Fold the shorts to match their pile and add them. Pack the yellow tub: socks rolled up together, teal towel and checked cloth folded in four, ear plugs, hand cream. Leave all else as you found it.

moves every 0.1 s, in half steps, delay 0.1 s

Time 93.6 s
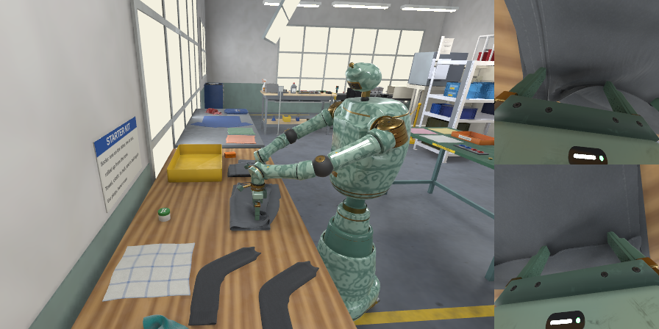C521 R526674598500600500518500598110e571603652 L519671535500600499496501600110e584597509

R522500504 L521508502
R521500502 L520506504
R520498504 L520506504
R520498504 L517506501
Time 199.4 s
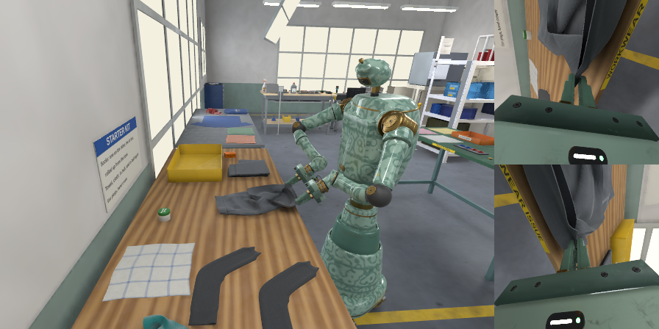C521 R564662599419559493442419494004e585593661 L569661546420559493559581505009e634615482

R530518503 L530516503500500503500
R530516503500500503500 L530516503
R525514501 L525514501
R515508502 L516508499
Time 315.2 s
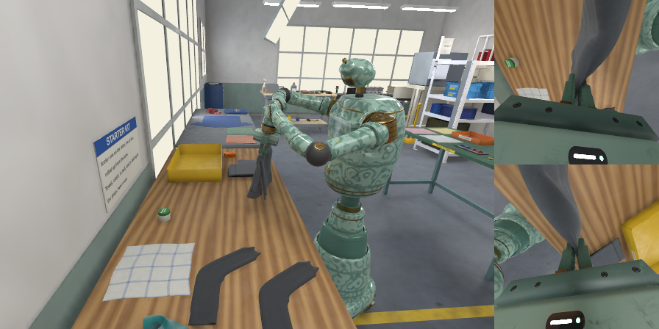C521 R531602588481598504405480522008e557543657 L521602543480598504595520478007e571576487

R489498502500484500500 L514498495500484500500
R488498505499484501500 L514498495500484500500
R488496505500484503500 L514496495500484500500
R490496504501486501500 L516496496500484500500
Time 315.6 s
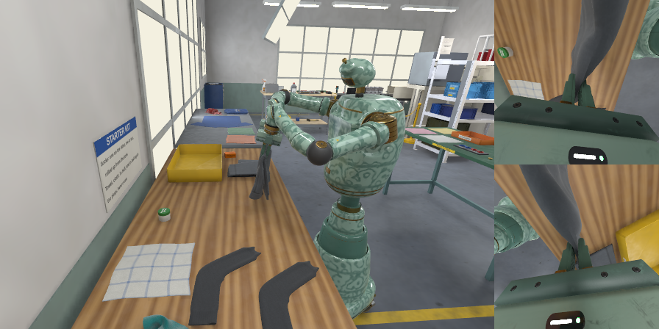C521 R528602589480598502403480510008e557546659 L524602542480598502597520490007e572574484

R490498504500486500500 L513498496501486501500
R490498504500486500500 L512498495501486501500
R491496505501488501500 L513498496500486500500
R491496505500488503500 L513496496500486500500
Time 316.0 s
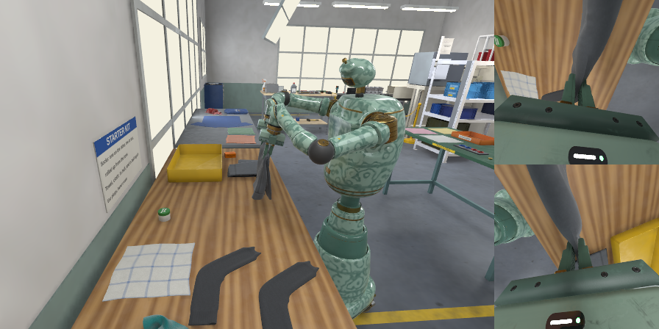C521 R526602590480598500402480499008e557548660 L527602541479598500598521501007e573572482

R493498504499488501500 L512498495500488500500
R496498501500492500500
L503498500500498500500
hold
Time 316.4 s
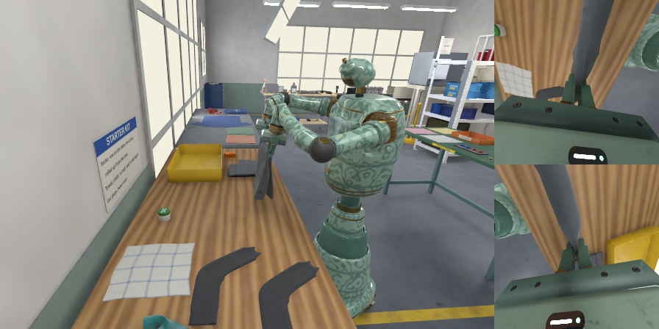C521 R524601591479598498403479491008e557549661 L529602540479598498597521509007e573570481

R501498501
hold
hold
hold
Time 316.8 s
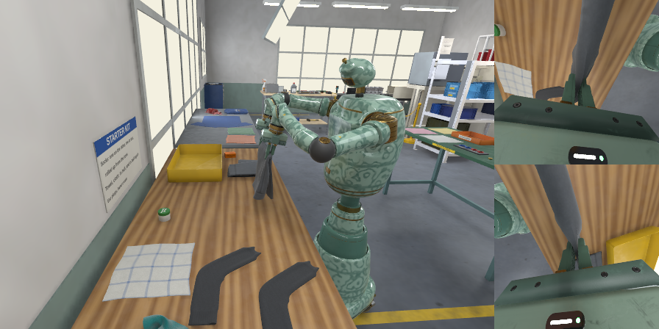C521 R524601591479598498403479491008e557549661 L529601540479598498597521509007e573570481

B500496500
B500490500
B501483500
B501477500
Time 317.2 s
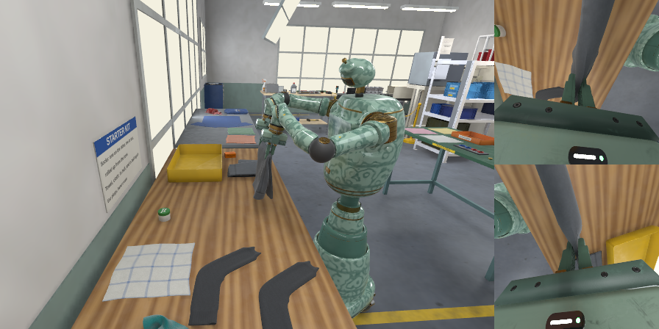C521 R524601592479598498403479491008e557549663 L529602542479598499597521509007e573570483

B501471500
B501465500
B501459500
B501455500
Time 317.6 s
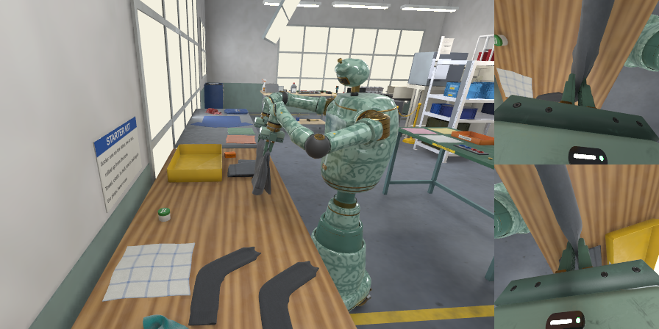C521 R522601605479598498403479491008e556549676 L527602554479598499597521509007e571570495

B501451499
B501447499
B501443500
B501441500
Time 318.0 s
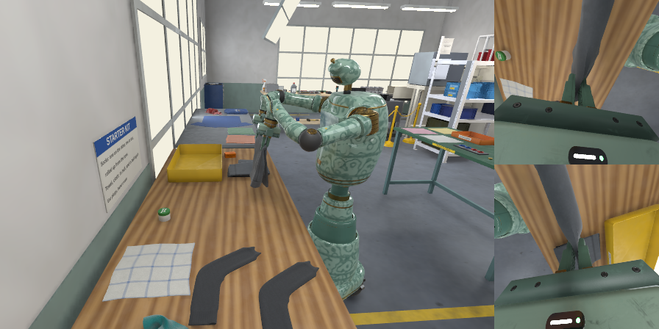C521 R520601626479598498403479491008e554549697 L525602576479598499597521509007e569570516

B502440500
B502439500
B501438500
B501438499
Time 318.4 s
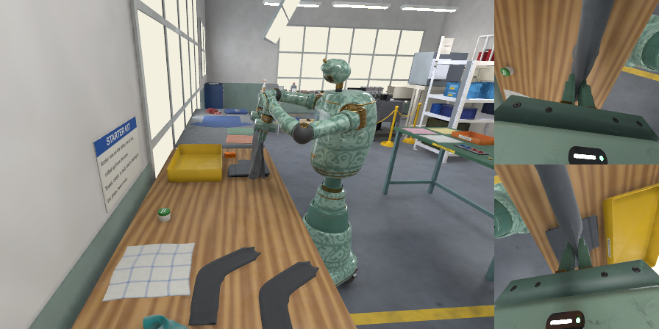C521 R517601653479598498403479491008e551549723 L522602602479598498597521509007e566570542

B502439499
B502441500
B501444500
B501448500
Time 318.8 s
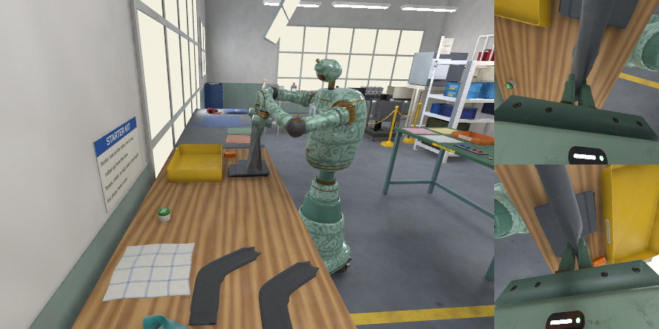C521 R514601679479598498403479492008e548549749 L519601629479598498597521508007e563570569

B502451500
B501455500
B501460500
B501465499
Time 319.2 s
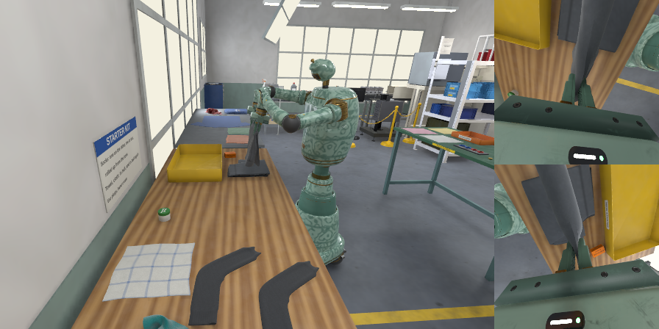C521 R512601701479598498403479492008e546549771 L516601650479598498597521508007e561570590

B501471499
B500477500
B500483500
B500490500
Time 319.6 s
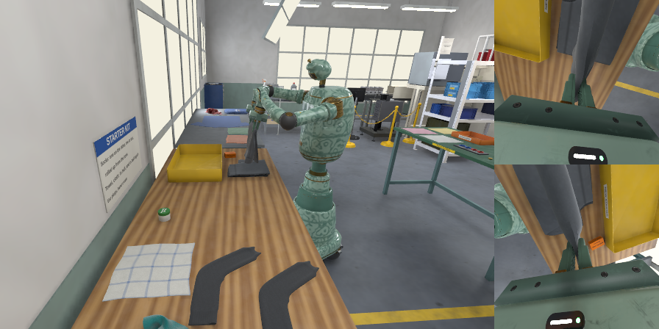C521 R511601714479598498403479492008e544549784 L515602663479598498597521508007e559570603

hold
hold
hold
hold
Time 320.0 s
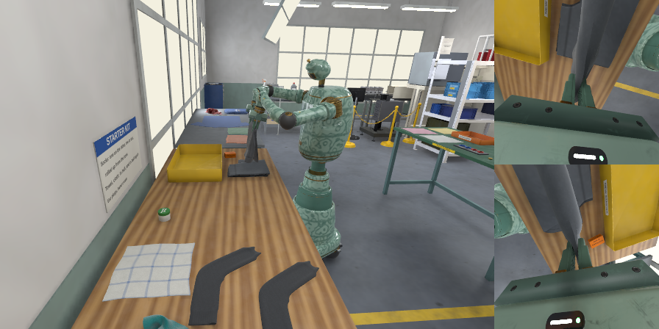C521 R510601716479598498403479492008e544549787 L515602666479598499597521508007e559570606

hold
hold
hold
hold
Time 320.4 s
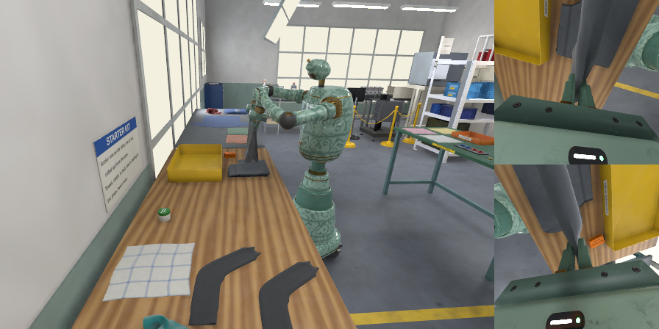C521 R510601716479598498403479492008e544549786 L515601666479598498597521508007e559570606

R492502500 L492500500
R480504499500500503500 L480502499500500503500
R473504497 L476504498
R475504496500500503500 L475504496498498504500
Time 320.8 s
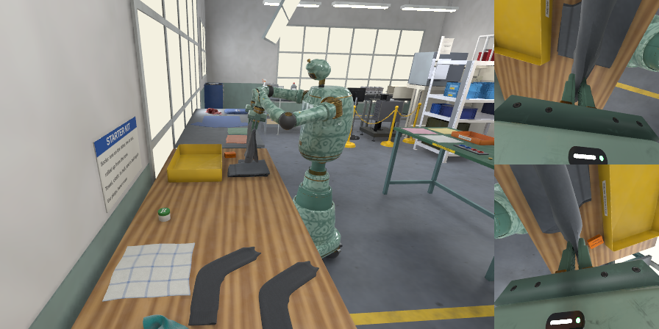C521 R508602716478598498403478492008e544550786 L513602666478598499597522508007e558571607

R476504498500500506500 L475504496
R473502497 L473504497501500504500
R472504496498500504500 L472504499501500504500
R472504496498500504500 L469504496500500506500
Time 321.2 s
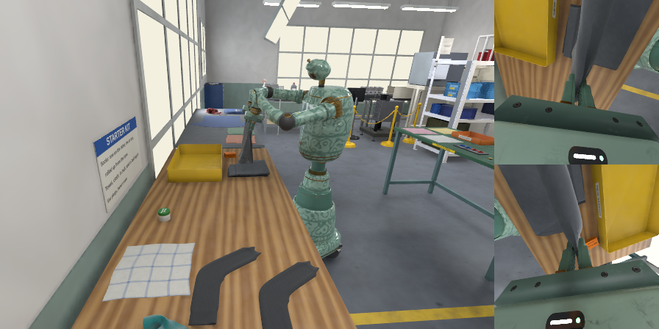C521 R502603715476597498403476492008e543552783 L507603665476597498597524509007e558573609

R470504497500500506500 L469504496
R468504497 L470506497498500504500
R469504496498500504500 L469504496500500506500
R468504497498500504500 L469504496500500506500e496516517
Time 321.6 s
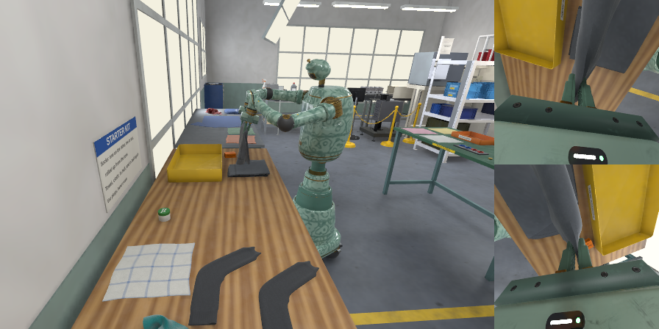C521 R495605715474596498404474492008e542554781 L500605664474597498596526508007e557575612

R468506497500500506500 L468504497500500506500
R469506496 L468506497500498506500
R470504497500500506500 L470504497500498506500
R470504497 L472502496498500504500
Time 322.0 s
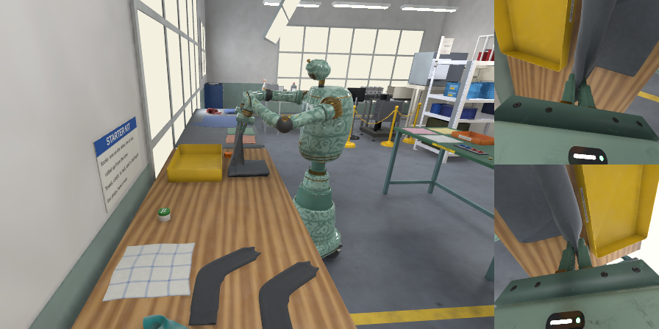C521 R488606714471596498405471492008e541556777 L492607663471596498595529509007e556577615

R473504497498498504500 L473502497498500504500
R473502497500500506500 L473504497500500506500
R475502496 L473504497500500506500
R475504496500500503500 L475502496
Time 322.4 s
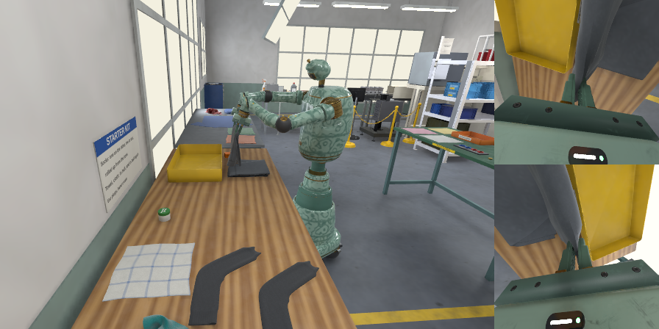C521 R481608713468595497406468492008e541558774 L486608662469595497595531508007e555578619

R476504498498500504500 L475502496500500506500
R479502498 L477502499
R487500501500500503500 L489500499
R497498500
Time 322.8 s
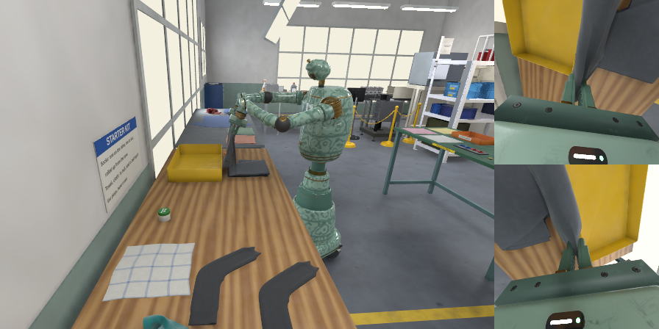C521 R476609712467594497406467492008e540559770 L480609662467594497594534508007e554578622

hold
hold
hold
hold
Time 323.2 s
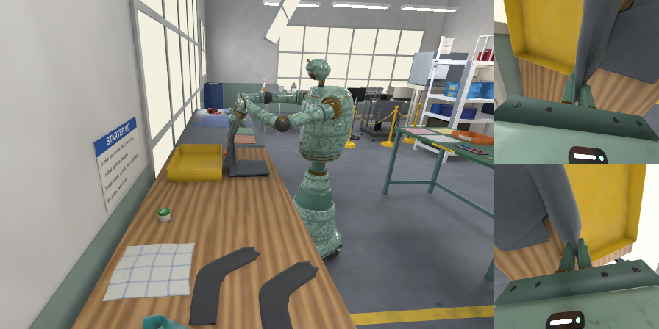C521 R475609712466594497406466492008e540560770 L480609662466594497594534508007e554578622

hold
L501496501
hold
hold
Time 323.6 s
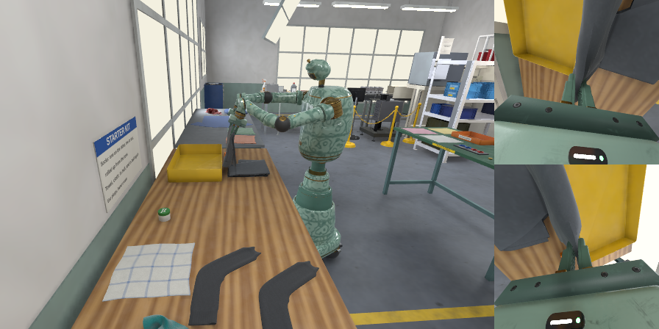C521 R475609712466594497406466492008e540560770 L480609662466594497594534508007e554578622

hold
hold
hold
hold
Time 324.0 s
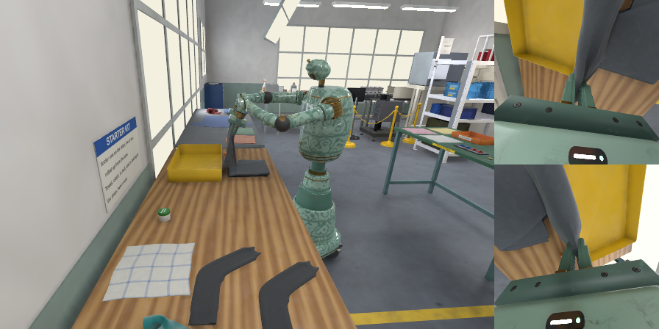C521 R475609712466594497406466492008e540560770 L480609662466594497594534508007e554578622

hold
hold
hold
hold
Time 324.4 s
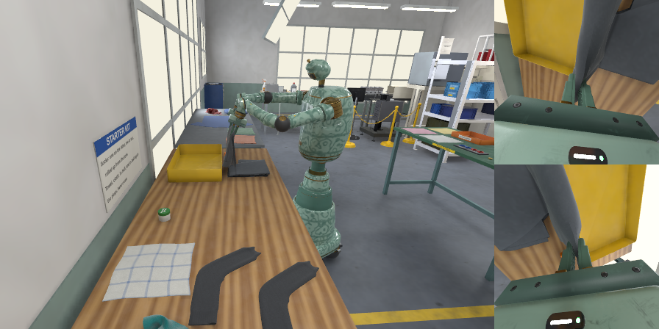C521 R475609712466594497406466492008e540560770 L480609662466594497594534508007e554578622

hold
hold
R508498500 L508500500
R515500502500500503500 L517502501500500503500
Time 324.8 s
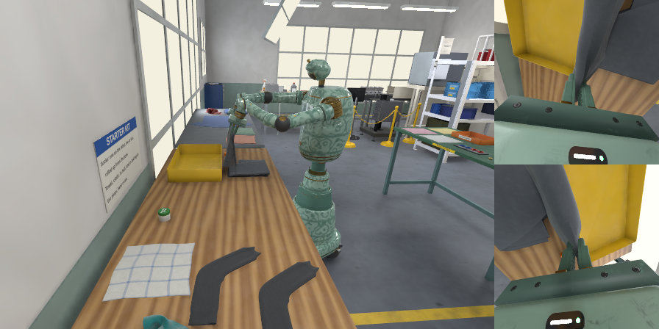C521 R475609712466594497406466492008e540560770 L480609662466594497594534508007e554578622

R520500504 L521502502
R520500504 L521502502
R518502502501498501500 L520504501500498503500
R515504502500498503500 L517504501
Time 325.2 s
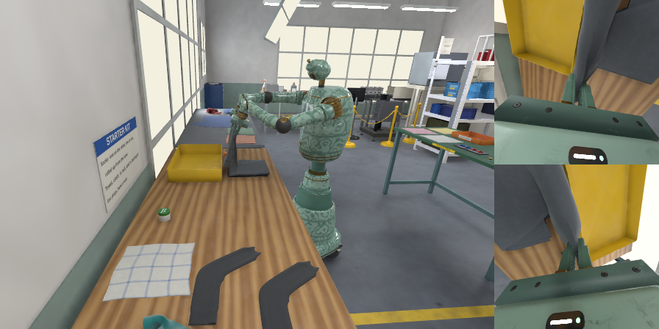C521 R479609713465594497407465492007e540560774 L484610662465594497593535508007e556579619

R517506501 L517504501
R518506502 L517506501
R517506504500500503500 L515508502500500503500
R515506502 L515508502
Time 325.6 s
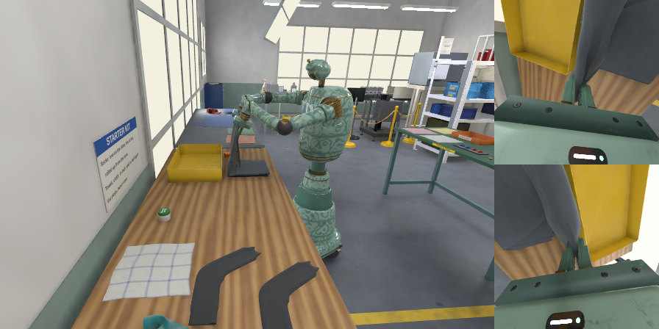C521 R482611713464593496407463491007e541560776 L487611662464593497593537509007e557581617

R514508501500500503500 L515508502
R514510501 L514510501500500503500
R513512502500500503500 L514512501
R514514501500500503500 L514514501500500503500
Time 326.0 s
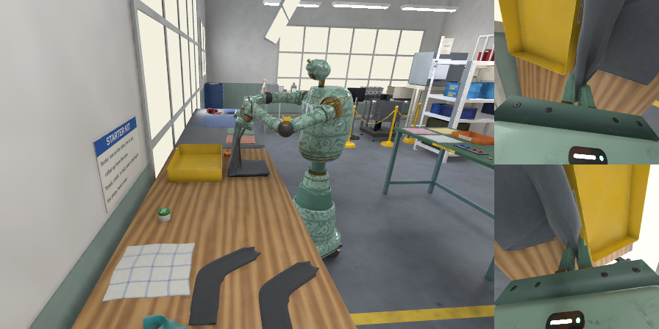C521 R485613713462592496408461491007e542562779 L490613663462592497592538509007e559584614

R513516502500500503500 L513516502500500503500
R513516502500500503500 L513518502500500503500
R514516501500500503500 L513516499498500504500
R514516501498500504500 L514514501500500506500
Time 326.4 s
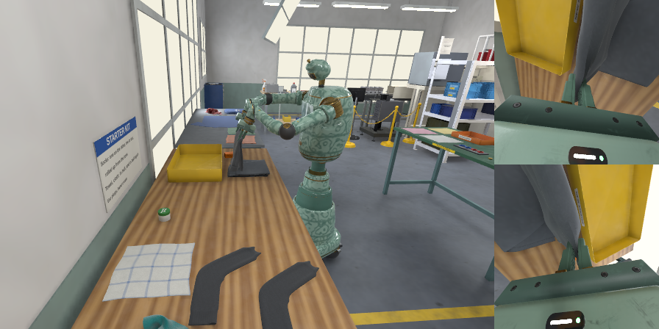C521 R488617714460591496409459491007e542564781 L492617663460592496591540509007e560587613

R514514501500500506500 L515514502500500506500
R515514502500500506500 L515516502
R515516502 L514516501498500504500
R513516502500500503500 L514516501500500506500
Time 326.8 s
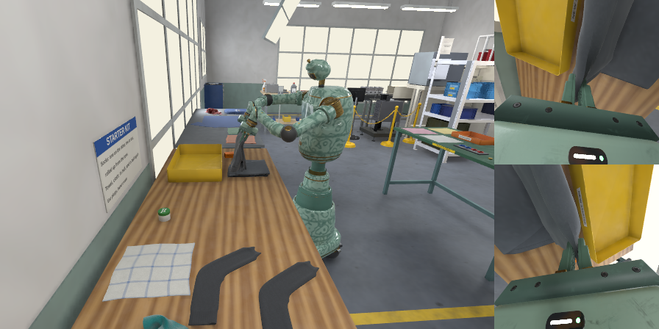C521 R491620714456590496411456491007e543566783 L495621663457590496590543508007e563590611

R513514502500500506500 L514514501500500506500
R514514501500500506500 L514514501500500506500
R515514502500500506500 L514514501500500506500
R515514502500500506500 L514514501
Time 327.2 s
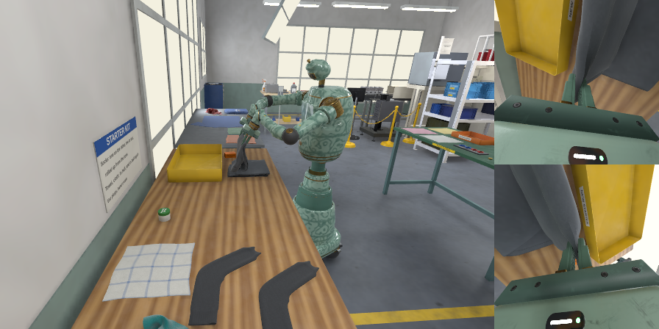C521 R493624714453588496412453491007e544568784 L498624663453588496588547508007e565593609

R514514501 L514516503500500503500
R513514502500500503500 L514514503500500506500
R513514502500500506500 L514514501500500506500
R513512502 L514512501500500506500
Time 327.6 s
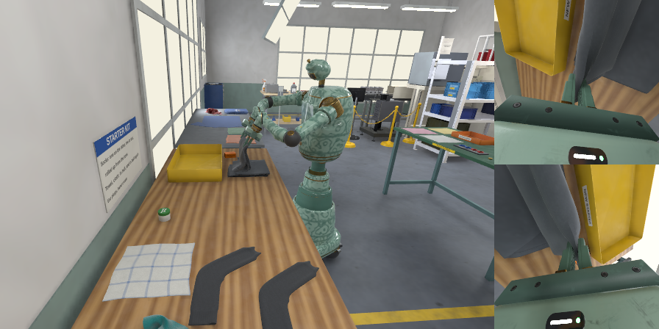C521 R496628714451587495413451491007e544570786 L501628664451587495586550508007e567595608

R513512502498500504500 L511512501
R514512501500500506500 L513512502500500503500
R513512502 L513512502500500506500
R511512501500500503500 L513512499
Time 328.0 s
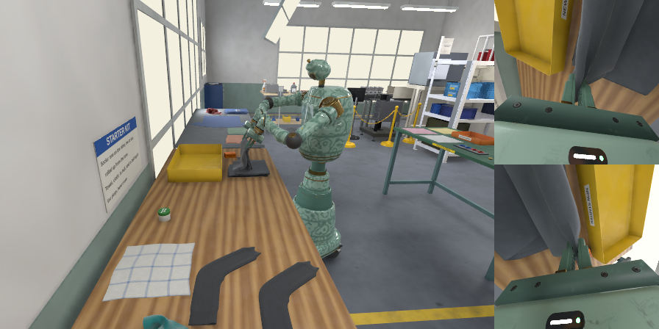C521 R499631715448585495415447492007e545573787 L503631664448585495585552508007e570598606

R511512501498500504500 L513512499500500503500
R511510501500500506500 L513512502498500504500
R513510502 L513510502500500506500
R513510502500500503500 L511510501
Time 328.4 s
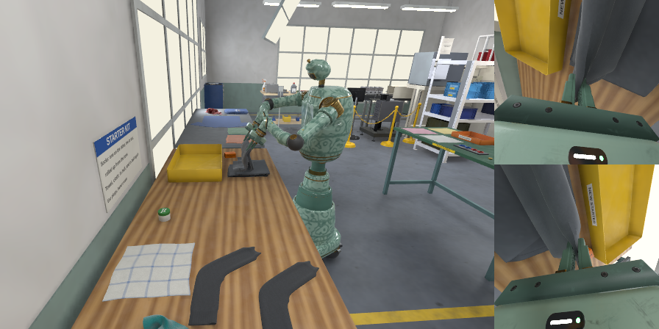C521 R501633715445583495417445492007e546575788 L506634664446584495583555508007e572600605

R511512501498500504500 L511510501500500503500
R511510501 L510510502498500504500
R507504502500500503500 L507506502500500503500
hold
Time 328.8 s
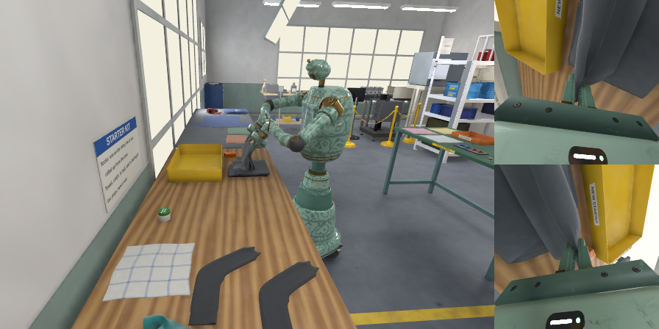C521 R503636715443582494418443492007e547577788 L508636664443582494582557507007e574602605

hold
hold
hold
R496492498500500497500 L496490498
R490482498502500496500 L490480498500500497500
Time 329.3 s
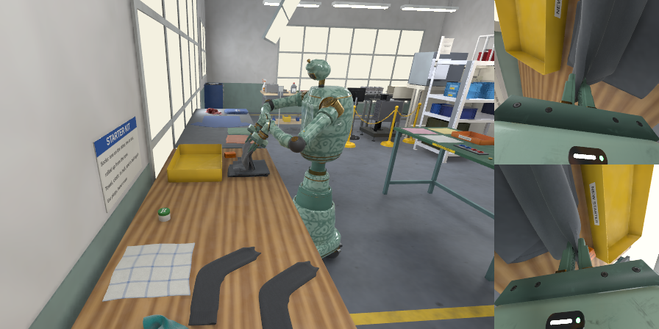C521 R504636715443582494419442492007e547577789 L508636664443582495582557508007e574602605

R489478499500500494500 L487478498500500494500
R489478499500500494500 L486478499500500494500
R487480501500502494500e493478493 L486478499500500494500
R486478499 L486476499e490492509
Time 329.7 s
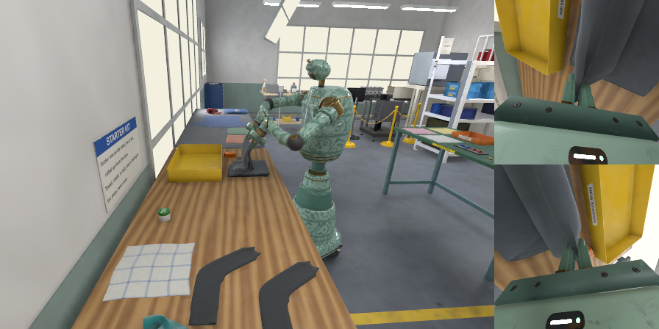C521 R501632715446584495416446492007e546574788 L506632664446584495584554508007e571599605

R485478498500500494500 L485478498502500496500
R485478498502500493500 L485478498500500494500
R485476498500500494500 L483476496500500494500
R483476499500500494500 L485476498500500494500
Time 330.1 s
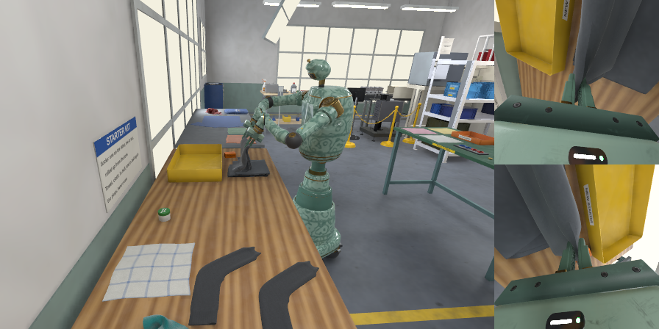C521 R498628714450586496414450492007e545570786 L502628664449586496586551508007e569597607

R483474499500500494500 L483474499500498494500
R482474498500500494500 L482474498500498494500
R482476498500500494500 L482476498500500494500
R482476498500500494500 L480474496500500494500
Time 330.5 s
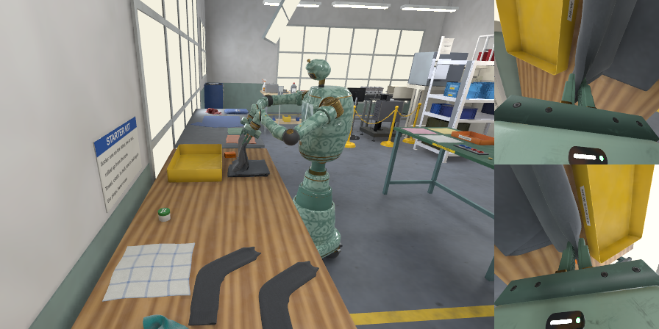C521 R494623714454589496412454492007e544567784 L498623663454589496588547508007e565593609

R482474498500500494500 L480472496499500496500
R482472498502500496500 L482472498500500497500
R480470496500500497500 L480470496500500497500
R480470496500500497500 L479470495500500497500
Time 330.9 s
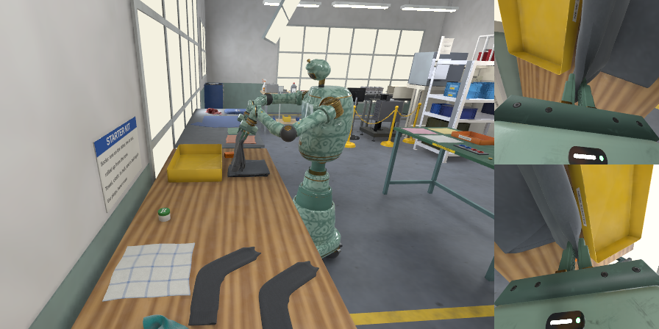C521 R489618714458591496410458492007e542564782 L494617663457590496590543508007e562588612

R480472496500500497500 L480470496500500497500
R480474496500500497500 L480474496500500497500
R480478496500500497500 L480478496500500497500
R480482496500500497500 L480482496500500497500
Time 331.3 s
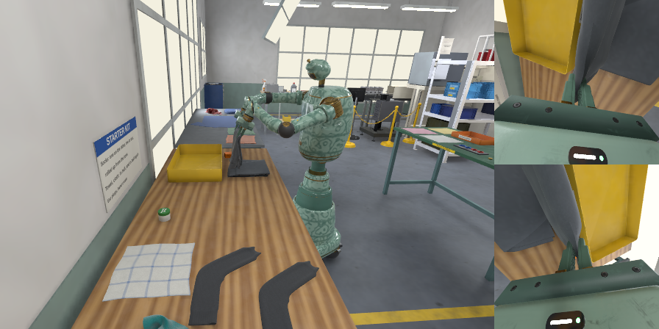C521 R485612713460592496409460492007e541561778 L489612662460591496591540508007e559584614

R480488496500500497500 L480488496500500497500
R480494496 L479494495
R479496498 L479496495
R478498496500500500500 L479498495500500500500
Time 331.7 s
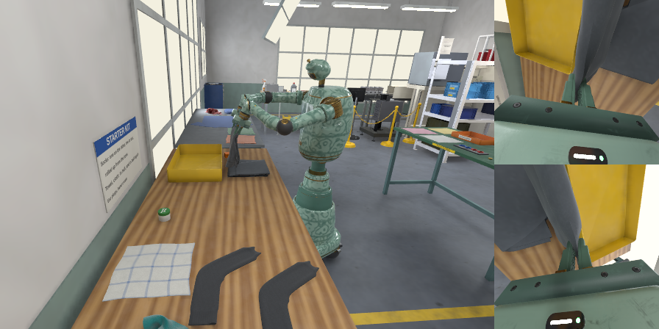C521 R480610712463593497408462492007e541560774 L484609661462592497592538508007e557581617

R476500495 L478500493
R479504495 L478502496
R487502498 L487500498
hold
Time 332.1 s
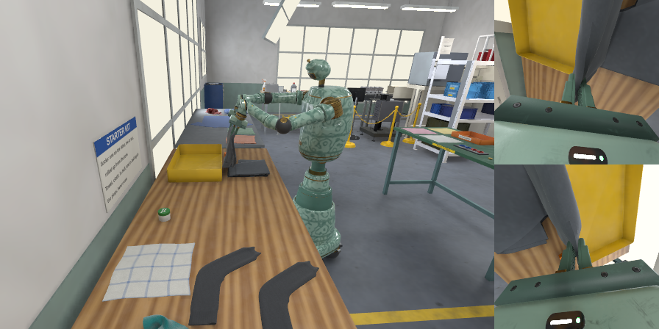C521 R475610711463593497408463492007e540561770 L479610660463593497592538508007e555580620

L501496499
hold
hold
R504502502 L506502500
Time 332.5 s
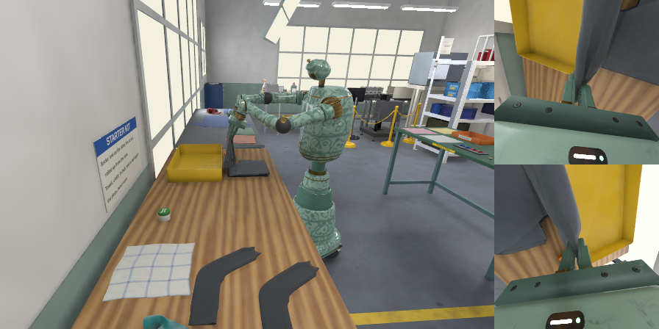C521 R474610711463593497408463492007e540561769 L479610660462593497592538508007e555579620

R510506502 L510508502
R514508501 L511510501500498500500
R514508501 L514510501
R514508501 L514510501
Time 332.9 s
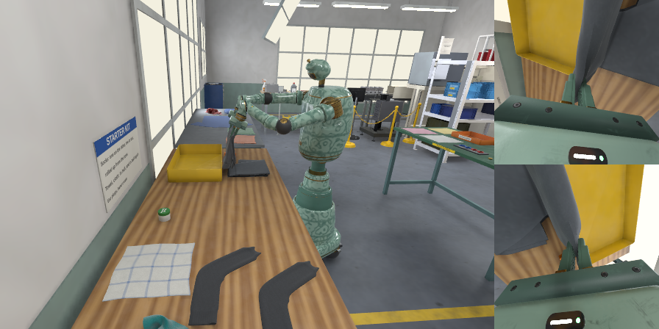C521 R476612711463593497408463492007e540561770 L480612660462592496592538509007e556581619

R513508502 L514510501
R513510502500500503500 L513510502
R514510501 L514512501
R514510501500500503500 L515512502500500503500
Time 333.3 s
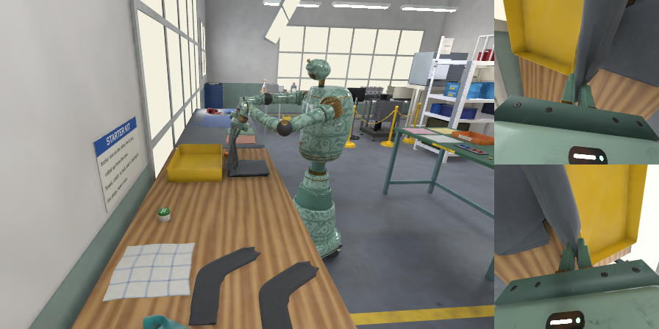C521 R478614711462592497408462492007e540563773 L483614660462592496592538509007e557583618

R514510501500500503500 L514510501
R515512502 L514510501500500503500
R515512502500500503500 L515512502500500503500
R515512502 L515514502500500503500
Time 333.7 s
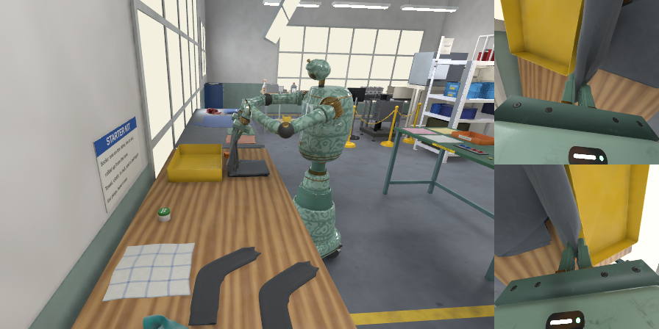C521 R481617711460592497409460492007e541564775 L485617660460592496591540509007e559586615

R515512502500500506500 L515512502500500503500
R515512502 L517512501498500504500
R517512501498500504500 L517512501500500506500
R516512499498500504500 L515512502
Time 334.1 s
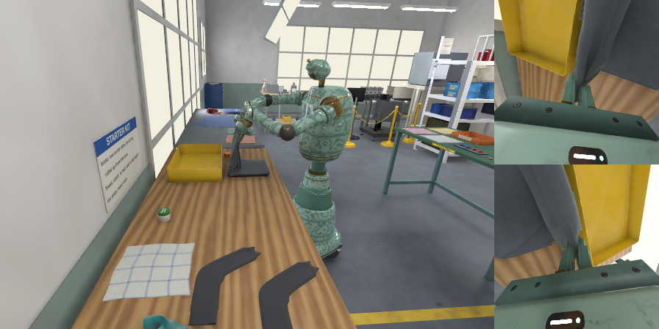C521 R484620712457590496410457492007e542566778 L489620661458591496590542509007e561588613

R514512501501500504500 L515514502500500503500
R515514502501500504500 L515514502500500506500
R515514502498500504500 L517514501500500506500
R515512502498500504500 L517514501498500504500
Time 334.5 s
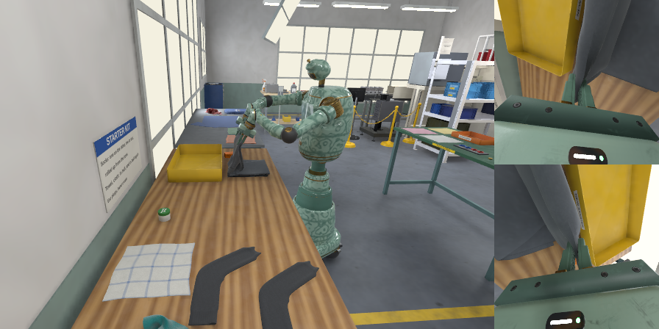C521 R487623712454589496411454492007e542568780 L492623661455589496589546509007e564591611

R517512501500500506500 L515512502498500504500
R515512502 L515512502501500504500
R515512502501500504500 L514512501500500506500
R514512501500500506500 L514512501
